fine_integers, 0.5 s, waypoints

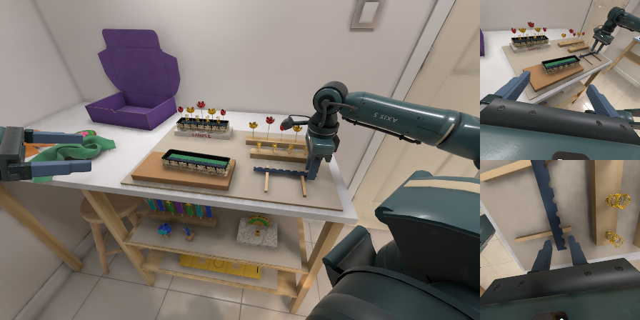R 326 -457 832, -1 0 -100, 71 -70 -1, 32. L 538 28 972, 7 -92 -38, -100 -7 0, 110. Base. Head -35 37. Camera 100 -50 1185, 65 -46 -60, -58 -82 0
32585,-45669,83158,-28950,-12135,179,3247,53832,2791,97242,15539,-14532,10412,11000,0,0,0,-6159,6445

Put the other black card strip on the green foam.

32535,-45669,82584,-28895,-12265,185,1747,53831,2797,97240,15537,-14531,10413,11000,-3,21,-1,-6152,6439
